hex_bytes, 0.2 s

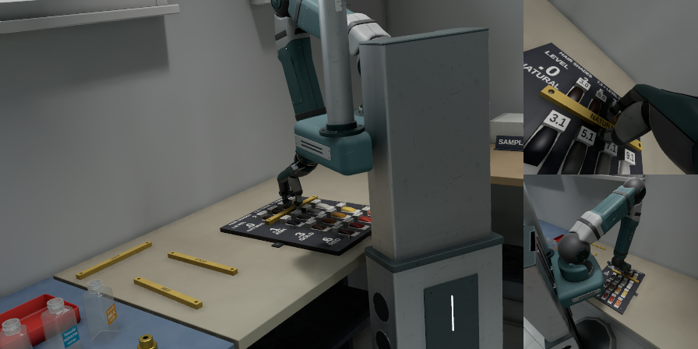R 27 550 1656, 2 100 4, -63 -2 78, 12, tips 15 27 125, 16 66 126, 7 42 71. Base. Camera 582, -3 26 96, 99 11 0

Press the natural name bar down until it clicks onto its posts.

80780A7A3800800800E128008008008008008008007FF812800800800
